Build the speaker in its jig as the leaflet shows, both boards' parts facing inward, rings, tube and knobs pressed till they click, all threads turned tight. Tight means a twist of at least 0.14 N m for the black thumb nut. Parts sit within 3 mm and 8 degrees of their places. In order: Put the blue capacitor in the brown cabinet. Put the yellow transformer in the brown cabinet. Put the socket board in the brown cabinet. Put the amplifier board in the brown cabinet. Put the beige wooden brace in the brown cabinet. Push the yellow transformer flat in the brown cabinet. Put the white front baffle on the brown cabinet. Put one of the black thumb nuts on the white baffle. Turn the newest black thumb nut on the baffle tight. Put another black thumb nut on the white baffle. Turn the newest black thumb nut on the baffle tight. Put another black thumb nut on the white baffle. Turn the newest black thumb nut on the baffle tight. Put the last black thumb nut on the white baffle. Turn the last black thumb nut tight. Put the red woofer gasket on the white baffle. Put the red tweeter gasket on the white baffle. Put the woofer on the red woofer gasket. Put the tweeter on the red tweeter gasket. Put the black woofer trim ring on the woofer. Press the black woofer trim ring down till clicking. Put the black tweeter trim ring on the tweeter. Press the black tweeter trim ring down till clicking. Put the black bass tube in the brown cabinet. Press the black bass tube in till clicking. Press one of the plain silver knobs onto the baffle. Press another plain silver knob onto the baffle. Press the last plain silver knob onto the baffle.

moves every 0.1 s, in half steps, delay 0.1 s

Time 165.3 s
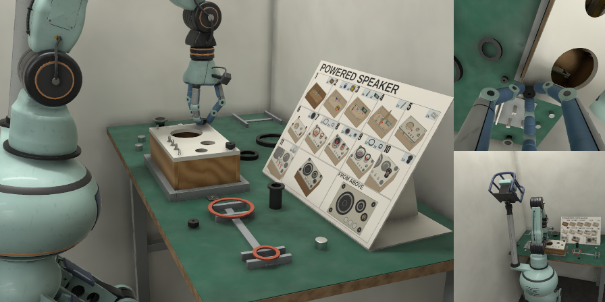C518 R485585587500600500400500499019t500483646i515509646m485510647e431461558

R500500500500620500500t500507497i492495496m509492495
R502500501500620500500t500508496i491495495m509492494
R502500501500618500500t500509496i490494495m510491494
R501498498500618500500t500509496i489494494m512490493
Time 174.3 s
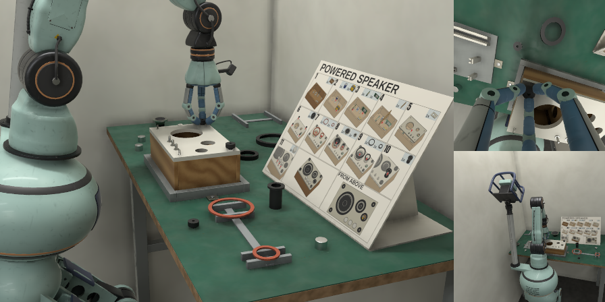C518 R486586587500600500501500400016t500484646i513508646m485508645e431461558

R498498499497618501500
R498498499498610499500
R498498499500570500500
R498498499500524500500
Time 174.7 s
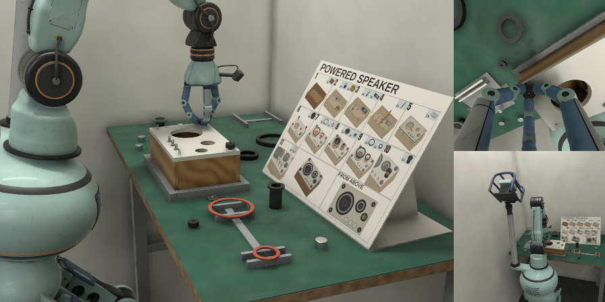C518 R485586587500600500427500431016t500484646i513508646m485508646e432461558

hold
Rt500508497i489497495m512493494
Rt500509496i487496494m513493493
Ri486496493m514492492
R499498502t500507497i489497495m511494494
Rt500502499i496499498m504498498
R500498500500492500500t500499500i501500500m499500500
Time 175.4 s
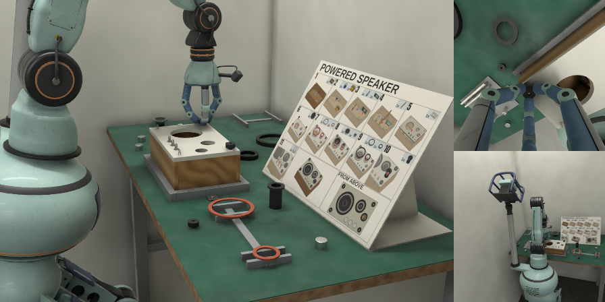C518 R485585587500600500424500434016t500484646i513508646m485508646e431461558

R498498499500452500500t500496500i503501500m497501500
R497498501500406500500i503501500m497501500
R500498500500386500500
R500500500502380501500t500499500i502501500m500501500
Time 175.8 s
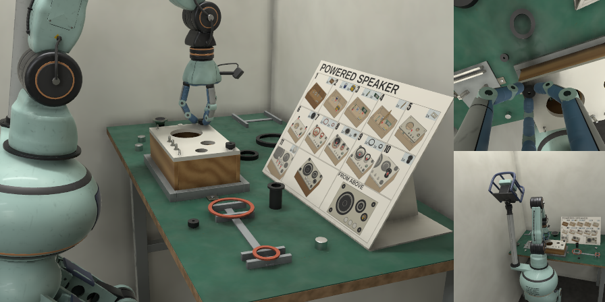C518 R485585587500600499473500404023t500480646i516509646m482509646e431461558

R500500500502380501500t500499500i502501500m500501500
R500500500500382500500t500498500i502501500
R500500500500382500500m499501500
R500500500500382500500m499501501
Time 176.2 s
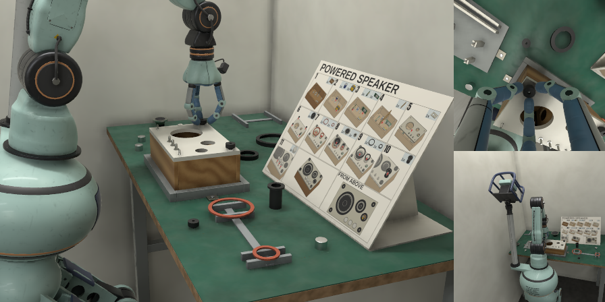C518 R485585587500600500558500419026t500479646i518510646m482510646e431461558

R500500500500380500500
R500500500500380500500
R500500500502382501500t500500501
R500500500502382501500
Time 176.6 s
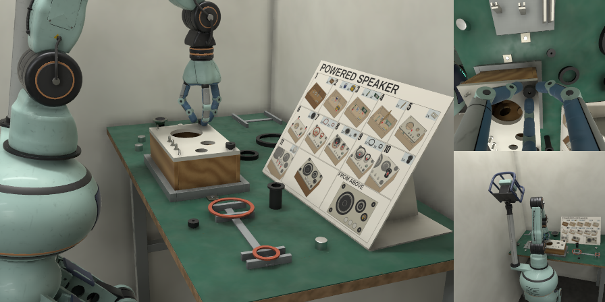C518 R485585587500600500600500495027t500478646i518510646m481511647e431461558

R502500501500380500500
R502500501500380500500
R500500500500382500500
R500500500500382500500
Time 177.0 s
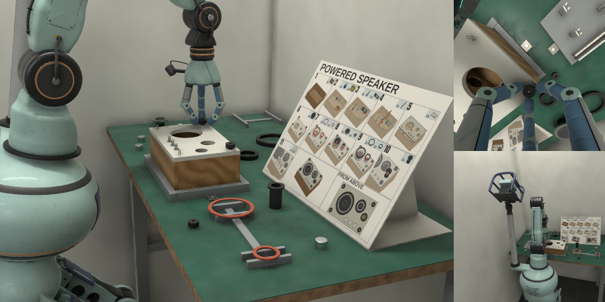C518 R485585587500600500566500575027t500478647i518510646m481511647e431461558

R500500500500382500500
R500500500500382500500
R500500500500382500500
R500500500500382500500
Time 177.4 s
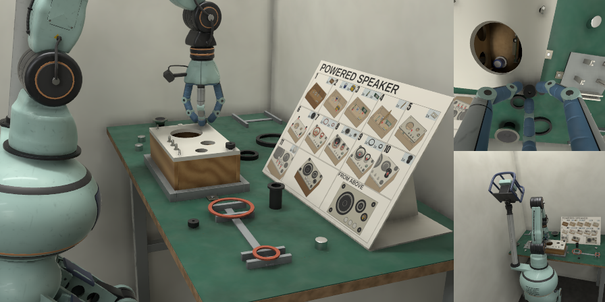C518 R485585587500600500494500600027t500478647i518510646m481511647e431461558

R500500500500380500500
R500500500500382500500
R500500500500382500500
R500500500500382500500
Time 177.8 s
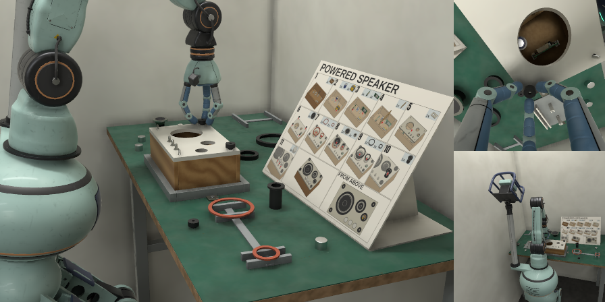C518 R485585587500600500412500547027t500478647i518510646m481511647e431461558

R498500499500382500500
R498500499500390500500
R500500500502432501500
R500500500502476501500
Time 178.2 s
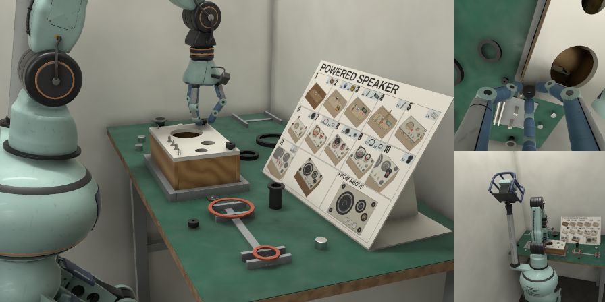C518 R485585587500600500402500479027t500478647i518510646m481511647e431461558

hold
R500500500
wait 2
Rt500506500i497498501m505497500
R501502498
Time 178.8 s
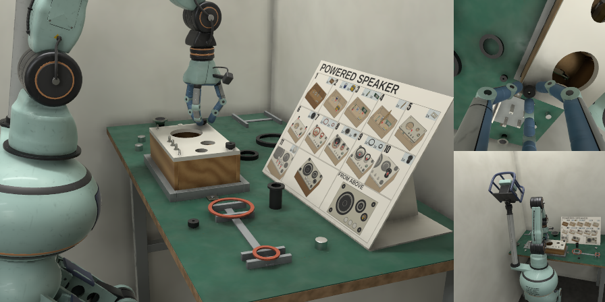C518 R485585587500600500403500474026t500479647i518510646m481510647e431461558

Ri496498501m505497500
R500500500498508499500t500502499i497499499m503499499
R500500500498550499500t500508496i491495495m510495494
R500502500500594500500t500513493i485492491m516491490
